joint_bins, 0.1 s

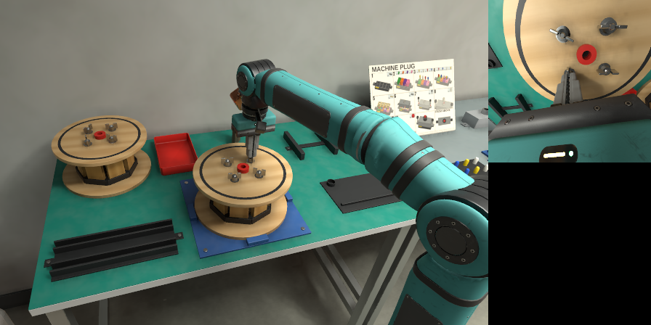R joints 5 -2 95 0 86 10, 637 -52 172, 0 0 -100, 27 96 0, 3. Camera 38 474 728, 61 -51 -60, -61 -79 5

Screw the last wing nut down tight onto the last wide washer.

128 128 128 128 128 128 0
